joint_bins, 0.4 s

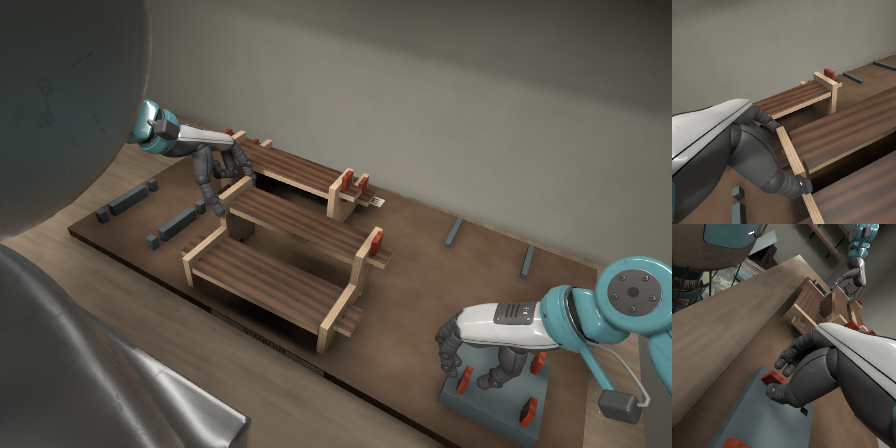R joints 66 70 -60 112 110 -72 -54, 404 -259 81, 0 -1 -100, 1 100 -1, 23, tips 15 28 124, 22 66 125, 4 66 126. L joints 114 63 -115 125 59 -41 88, 487 169 123, 0 -47 -88, -100 0 0, 46, tips 16 -4 125, 16 -84 125, 7 -45 62. Torso joints 295. Camera 67 -211 547, 69 32 -65, 48 -87 8

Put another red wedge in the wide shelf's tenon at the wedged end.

127 128 128 127 127 129 127 22 128 132 128 128 123 128 128 122 128 128 128 128 128 128 128 128 82 128 128 128 128 128 128 128 128 128 128
